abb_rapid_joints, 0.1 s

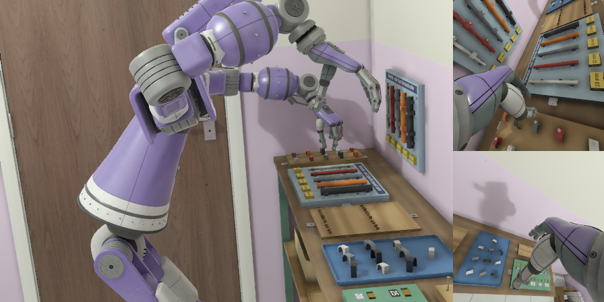R joints 41 112 9 110 97 -76 39, 422 -414 359, 0 0 -100, 96 -29 0, 96, tips 15 -12 123, 21 106 124, 4 106 125, -13 107 122. L joints 97 69 -81 65 121 -62 -66, 530 430 58, -1 0 -100, -63 78 0, 14, tips 15 -26 125, 16 -67 126, 6 -43 74, -10 -40 66. Torso joints 442. Base. Camera 154 -1756 626, 1 97 -25, 100 -3 -8
T_ROB_R: MoveAbsJ [40.8,111.8,9.1,110.0,96.5,-76.5,39.4], vmax, fine, tool0;
T_ROB_R: g_MoveTo 96.0;
T_ROB_R: Set_thumb [15.0,-12.0,123.1];
T_ROB_R: Set_index [21.1,105.6,124.2];
T_ROB_R: Set_middle [4.0,106.3,125.3];
T_ROB_R: Set_ring [-12.5,106.7,121.6];
T_ROB_L: MoveAbsJ [97.3,68.7,-81.2,65.1,121.3,-62.4,-65.9], vmax, fine, tool0;
T_ROB_L: g_MoveTo 13.8;
T_ROB_L: Set_thumb [15.1,-26.4,124.6];
T_ROB_L: Set_index [15.6,-67.1,125.7];
T_ROB_L: Set_middle [6.2,-43.3,73.9];
T_ROB_L: Set_ring [-10.0,-40.4,66.0];
Set_torso [442.2];
Set_base [0.0,0.0,0.0];

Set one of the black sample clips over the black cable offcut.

T_ROB_R: Set_thumb [14.9,-12.0,123.1];
T_ROB_L: MoveAbsJ [97.6,71.3,-82.8,71.0,113.1,-50.6,-44.7], vmax, fine, tool0;
T_ROB_L: Set_thumb [15.3,-26.2,124.6];
T_ROB_L: Set_index [15.5,-66.2,125.7];
T_ROB_L: Set_middle [6.2,-43.4,74.1];
T_ROB_L: Set_ring [-10.0,-40.4,66.1];
Set_base [0.1,0.2,0.0];
